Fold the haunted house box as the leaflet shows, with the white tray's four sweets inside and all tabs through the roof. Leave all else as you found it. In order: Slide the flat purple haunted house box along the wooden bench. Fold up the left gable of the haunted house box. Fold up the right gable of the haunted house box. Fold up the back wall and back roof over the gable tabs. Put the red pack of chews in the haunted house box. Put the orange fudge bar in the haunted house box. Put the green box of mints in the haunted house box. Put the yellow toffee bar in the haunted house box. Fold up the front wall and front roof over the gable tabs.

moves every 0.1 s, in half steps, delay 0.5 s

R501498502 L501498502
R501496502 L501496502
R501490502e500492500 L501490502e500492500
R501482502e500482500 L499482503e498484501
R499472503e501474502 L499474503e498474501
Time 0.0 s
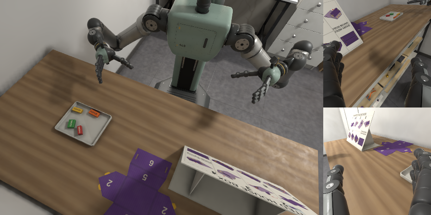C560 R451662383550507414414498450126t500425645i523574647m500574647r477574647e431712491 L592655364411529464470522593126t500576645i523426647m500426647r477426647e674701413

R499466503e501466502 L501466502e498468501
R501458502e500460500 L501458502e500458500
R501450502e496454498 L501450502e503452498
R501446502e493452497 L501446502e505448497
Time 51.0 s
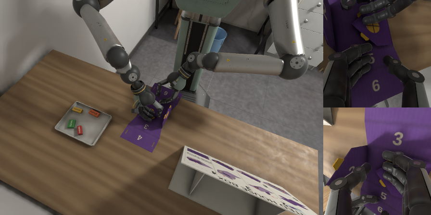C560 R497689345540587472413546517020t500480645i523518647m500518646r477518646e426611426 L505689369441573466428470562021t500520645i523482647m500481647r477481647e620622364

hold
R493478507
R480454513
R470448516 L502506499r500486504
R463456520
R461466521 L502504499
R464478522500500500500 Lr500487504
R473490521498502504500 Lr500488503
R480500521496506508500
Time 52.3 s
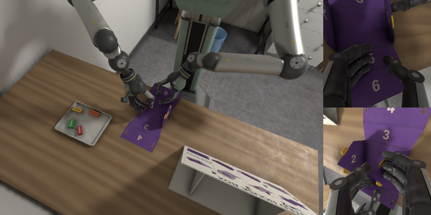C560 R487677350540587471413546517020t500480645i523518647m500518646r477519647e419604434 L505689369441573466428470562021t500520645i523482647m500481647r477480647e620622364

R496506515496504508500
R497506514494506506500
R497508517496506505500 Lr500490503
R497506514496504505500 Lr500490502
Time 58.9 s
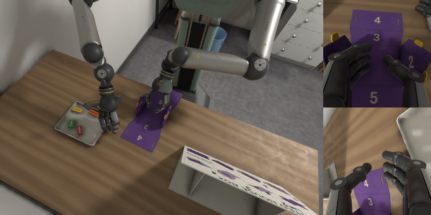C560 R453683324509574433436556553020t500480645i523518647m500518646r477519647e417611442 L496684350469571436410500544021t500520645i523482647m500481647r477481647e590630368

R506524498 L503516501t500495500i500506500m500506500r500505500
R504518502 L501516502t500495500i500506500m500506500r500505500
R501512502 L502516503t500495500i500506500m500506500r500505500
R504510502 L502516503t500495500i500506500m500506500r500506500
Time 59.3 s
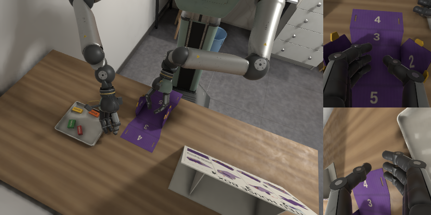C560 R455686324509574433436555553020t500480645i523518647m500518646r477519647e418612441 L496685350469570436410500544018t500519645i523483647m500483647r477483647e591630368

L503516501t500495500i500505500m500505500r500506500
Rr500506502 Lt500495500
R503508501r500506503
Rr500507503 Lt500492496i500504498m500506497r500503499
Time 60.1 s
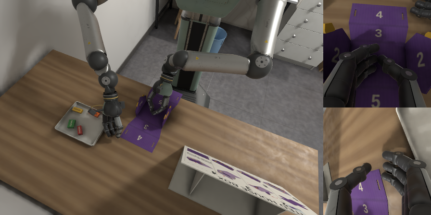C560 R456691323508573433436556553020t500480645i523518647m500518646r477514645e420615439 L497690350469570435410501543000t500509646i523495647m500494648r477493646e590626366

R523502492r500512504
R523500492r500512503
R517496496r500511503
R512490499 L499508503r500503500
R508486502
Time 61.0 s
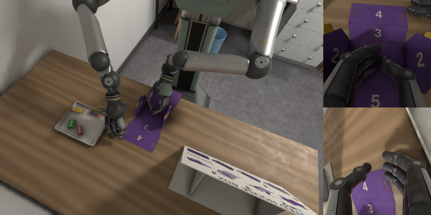C560 R459690321508574433435555553020t500480645i523518647m500518646r477522648e421616437 L496690350469570436410501544000t500507645i523498646m500493648r477492646e590626366

R495522503 Lm500503499
R507516496r500497499
R516506494 Lr500502500
R522504493
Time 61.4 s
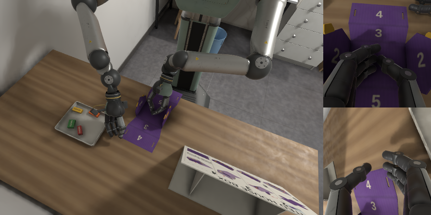C560 R458687321508574433436555553020t500480645i523518647m500518646r477526649e420614438 L496690350469570436410501544000t500507645i523498646m500493648r477493646e590626366

R520502491e509500482
R514494496r500503501
R511486498r500503501
R508478502r500501501
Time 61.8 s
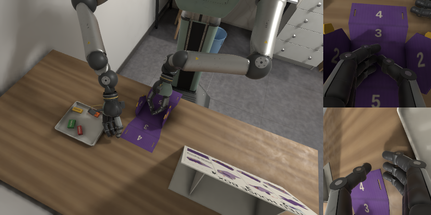C560 R456691322509573433436556553020t500480645i523518647m500518646r477517646e420615439 L496690350469570436410501544000t500508645i523498646m500493648r477493646e590626366

R508470504
R507466507496500501500r500497500
R506466513493500504500r500498499
R509464518486500507500
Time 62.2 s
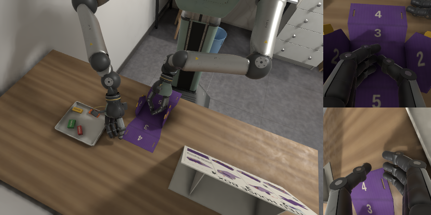C560 R459690321508574433435555553020t500480645i523518647m500518646r477519646e421615437 L496690350469570436410501544000t500508645i523498646m500493648r477493646e590626366

R513460523478500510500
R515462529473500513500
R516462530471500515500
R516468530473500513500
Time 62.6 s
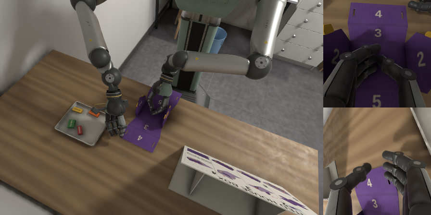C560 R460685322508573432435556552020t500480645i523518647m500518646r477520647e420613438 L496690350469570436410501544000t500508645i523498646m500493648r477493645e590626366

R515476526479500512500
R507486514487500506500
hold
hold
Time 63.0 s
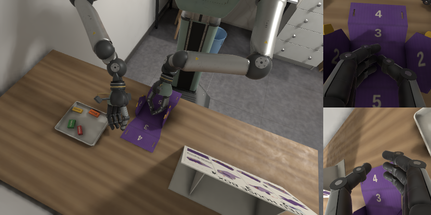C560 R463676326503562422431558544020t500480645i523518647m500518646r477519646e416612445 L496690350469570436410501544000t500508645i523498646m500493648r477493645e590626366

hold
R503500501
hold
hold
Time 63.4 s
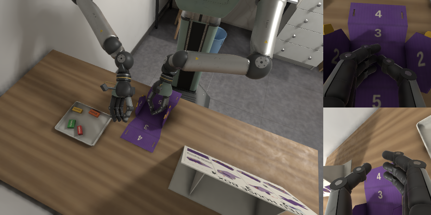C560 R465671331499550414427559535020t500480645i523518647m500518646r477519646e414614452 L496690350469570436410501544000t500508645i523498646m500493648r477493646e590626366

R503500501
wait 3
R488514489511500495500
R474528479524498489500
R462534472530498484500
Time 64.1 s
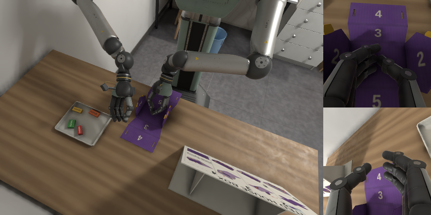C560 R465671331499550413427559535020t500480645i523518647m500518646r477519646e414614452 L496690350469570436410501544000t500508645i523498646m500493648r477493645e590626366

R461538474533498485500
R466532477530500487500
R476522482524500489500
R487512492514498493500
hold
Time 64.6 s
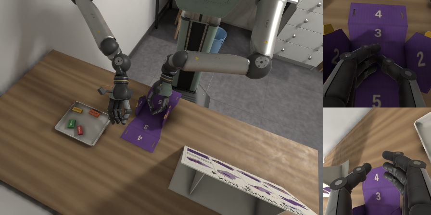C560 R462674329502557418429559539020t500480645i523518647m500518646r477519646e415613450 L496690350469570436410501544000t500508645i523498646m500493648r477493646e590626366

hold
hold
hold
hold
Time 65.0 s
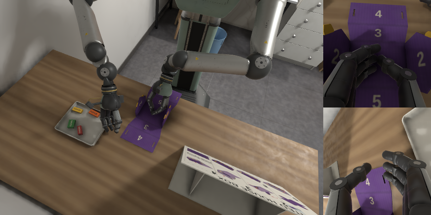C560 R455682324509572431434556551020t500480645i523518647m500518646r477519646e417611442 L496690350469570436410501544000t500508645i523498646m500493648r477493645e590626366

R508518494
R512538489
R510538493
R505526497
R502516499
R503512501
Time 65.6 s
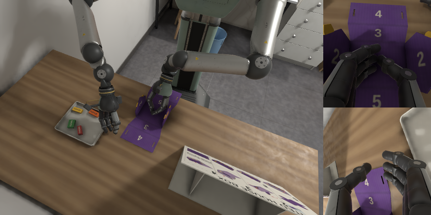C560 R454682323510574433435556551020t500480645i523518647m500518646r477519646e417611441 L496690350469570436410501544000t500508645i523498646m500493648r477493645e590626366

R502508503
Rr500502501
hold
R503504501r500504502
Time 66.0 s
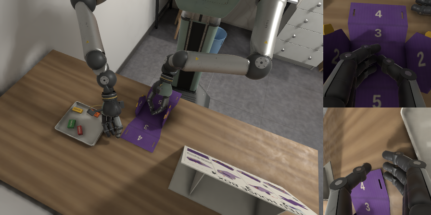C560 R456690322510574433435556551020t500480645i523518647m500518646r477519646e420614438 L496690350469570436410500544000t500508645i523498646m500493648r477493645e590626366

R504504499r500505502
R512504497r500506503
R520504494r500507503 L501510504
R523504492
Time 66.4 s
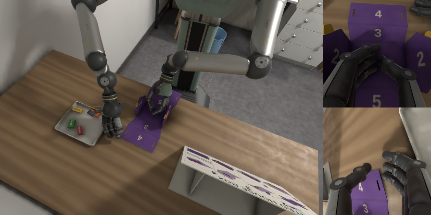C560 R456691322510574433435556551020t500480645i523518647m500518646r477515645e420615438 L496690350469570436410501544000t500508645i523498646m500493648r477493646e590626366

R522504493r500507502
R517498496r500507502
R513490498r500506502
R509486499
R504482502r500500501
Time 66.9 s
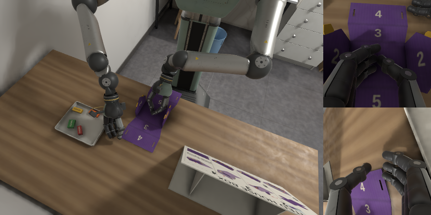C560 R458691321510573433435556551020t500480645i523518647m500518646r477516646e421615437 L496690350469570436410501544000t500508645i523498646m500493648r477493646e590626366

R487490509r500497500
R474504515r500495499
R477516513r500495498
R493522504
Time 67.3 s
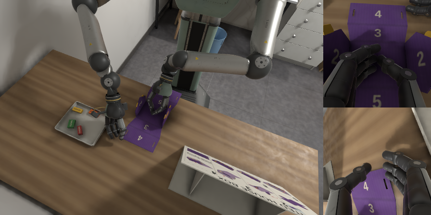C560 R460689320510574433434555551020t500480645i523518647m500518646r477524648e421615436 L496690350469570436410501544000t500508645i523498646m500493648r477493645e590626366

R508516497
R519508492
R523504492
R522502493
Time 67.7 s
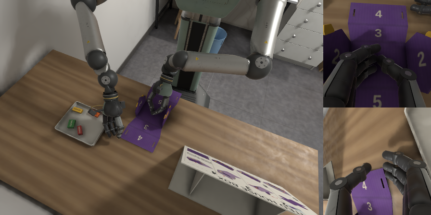C560 R456689322510574433435556551020t500480645i523518647m500518646r477522648e420614438 L496690350469570436410500544000t500508645i523498646m500493648r477494645e590626366

R516496494r500504502
R512490497
R510482501
R508474504
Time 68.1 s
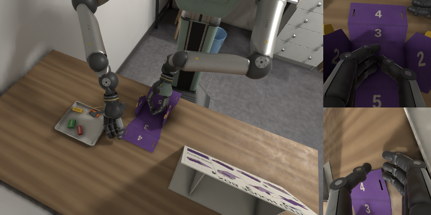C560 R458691321510573433435556551020t500480645i523518647m500518646r477516646e421615437 L496690350469570436410500544000t500508645i523498646m500493648r477493645e590626366

R508466509496500501500r500497499
R511462512491500504500r500496498
R514460517486500507500r500495498
R516460523480500509500r500494498
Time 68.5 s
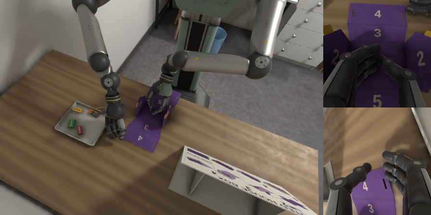C560 R460689320510574433434555551020t500480645i523518647m500518646r477522648e421615436 L496690350469570436410501544000t500508645i523498646m500493648r477493645e590626366

R520460530473500511500
R521462534470500513500r500493498
R521468532473500513500r500492498e487502535
R518474527480500509500r500492497
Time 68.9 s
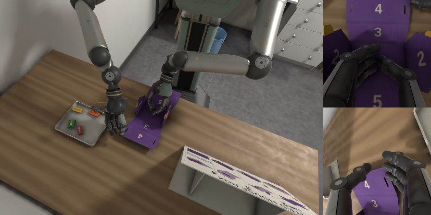C560 R461682322508571430433556549020t500480645i523518647m500518646r477523648e419613438 L496690350469570436410501544000t500508645i523498646m500493648r477494645e590626366

R513486515488498503500
R509494506r500492497
hold
hold
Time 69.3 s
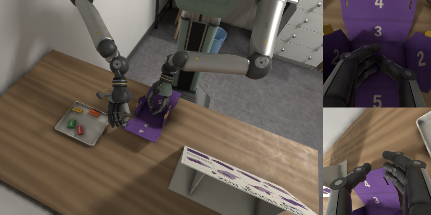C560 R463674328502556417428558538020t500480645i523518647m500518646r477521647e415613447 L496690350469570436410501544000t500508645i523498646m500493648r477493645e590626366

R503512486513498494500r500492498
R495528472524498489500
R490536468529496485500
R488538472530494484500
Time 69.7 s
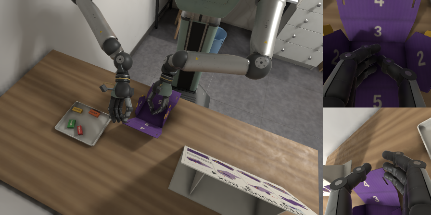C560 R464671330500550413426558533020t500480645i523518647m500518646r477520646e414613451 L496690350469570436410501544000t500508645i523498646m500493648r477493645e590626366

R483536482528492488500
R480536492524488493500
R485540496515492497500r500498500
R498540494r500504501 L499508506
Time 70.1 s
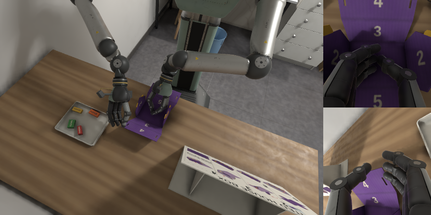C560 R463675327504559419428558539020t500480645i523518647m500518646r477518646e415612448 L496690350469570436410501544000t500508645i523498646m500493648r477493645e590626366

R515528490502500499500r500506502
R529508485
R529490490
R525474495
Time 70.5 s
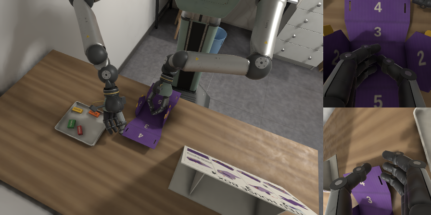C560 R459684323513573432429555544020t500480645i523518647m500518646r477512645e418611440 L496690350469570436410500544000t500508645i523498646m500493648r477494645e590626366

R519456507503494501500
R516444516507488500500
R517440525512482499500
R524442532513476498500
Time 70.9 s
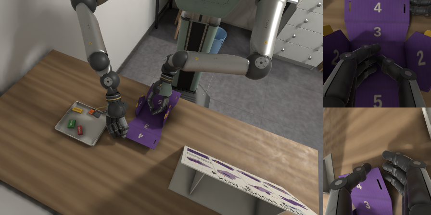C560 R463689321514573434429555545020t500480645i523518647m500518646r477517646e421614436 L496690350469570436410501544000t500508645i523498646m500493648r477493645e590627366

R531450539518472498500
R533460543521470498500
R538470542519468499500r500498499
R540480541518470498500
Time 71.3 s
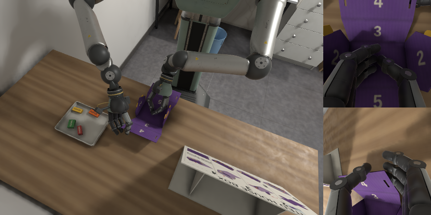C560 R466679323518576437427553543020t500480645i523518647m500518647r477519647e420610435 L496690350469570436410501544000t500508645i523498646m500493648r477493645e590627366

R539488536516474499500
R537492530513480498500
R532498526511486498500
R527502523507492500500
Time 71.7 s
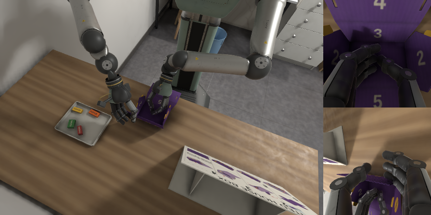C560 R472670331530582452419549533020t500480645i523518647m500518647r477520647e418603434 L496690350469570436410501544000t500508645i523498646m500493648r477493645e590627366

R524506522503496501500
R521508524r500498500
R516508523
R512508518
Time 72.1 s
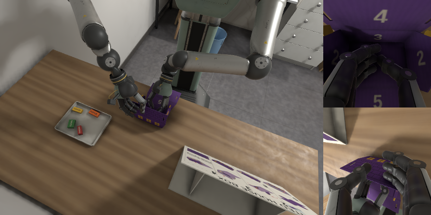C560 R480668339538586467415547523020t500480645i523518647m500518647r477519646e419599430 L496690350469570436410501544000t500508645i523498646m500493648r477493645e590627366

R508510516
R507510514
R504500502
R501488490
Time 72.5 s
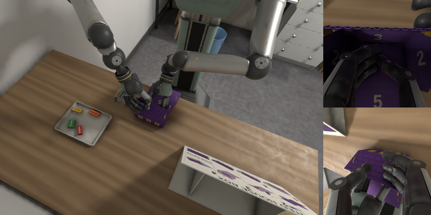C560 R485669344539587470414546521020t500480645i523518647m500518647r477518646e420600430 L496690350469570436410500544000t500508645i523498646m500493648r477493645e590627366

R495478479r500501501
R490474478
R494484487r500501500
R498492494
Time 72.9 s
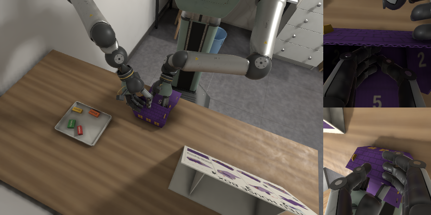C560 R486670346539587469414546521020t500480645i523518647m500518647r477517646e419601432 L496690350469570436410500544000t500508645i523498646m500493648r477494645e590627366

hold
hold
hold
L501508504e485472488
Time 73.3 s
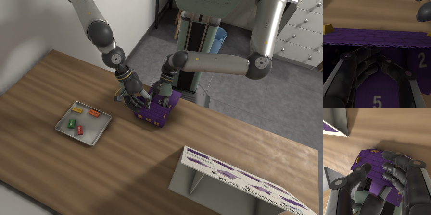C560 R484666342539587470414546521020t500480645i523518647m500518647r477518647e420599429 L496690350469570436410500544000t500508645i523498646m500493648r477495645e590627366

R501500502 Le469446480
L502510503e459432479
L502510503502500499500e456430481
L504510502e452428486
L504510502e449428493
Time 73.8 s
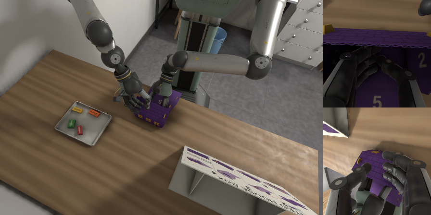C560 R484666342539587470414546521020t500480645i523518647m500518647r477518646e420599429 L496690350469570436410500544000t500508645i523498646m500493648r477495645e590627366

L504510502e448426499
L504510502e445428508
R501494502 L504508502e448436513
R500472500 L504502502e468458510
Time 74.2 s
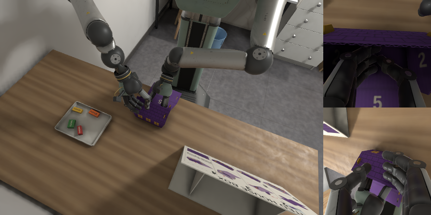C560 R484666342539587470414546521020t500480645i523518647m500518647r477518646e420598429 L496690350469570436410500544000t500508645i523498646m500493648r477495644e583614362

R492452498499504503500 L504494502
R464470493499518513500 L504486502
R434500489498530523500 L506478506
R418522485499536527500 L512468521499500498500
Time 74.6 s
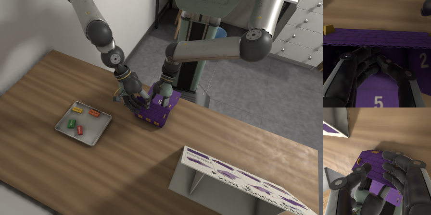C560 R484666342539587470414546521020t500480645i523518647m500518647r477518646e420599429 L496690350468570436410500544000t500508645i523498646m500493648r477497644e572597362

R412530484497540528500 L517460537
R414532483496540529500 L521450546503498498500e486468504
R412534484497540531500 L523438545511498495500e486436504
R414534483498540530500 L526422535524498489500e508396502
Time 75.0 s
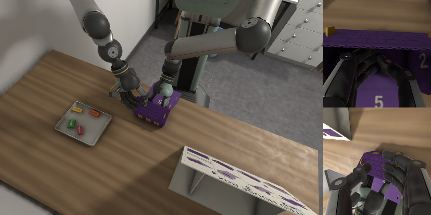C560 R480660341534588467414543526020t500480645i523518647m500518647r477518646e419595430 L496689350468571437410499544000t500508645i523498646m500493648r477495645e568591362

R414534480497540528500 L533412521533496485500e542400491
R414536480497540528500 L551428490529496490500e590434473
R416536482498538530500 L569456456523498499500e625468464
R414536480497540531500 L580476436518500505500
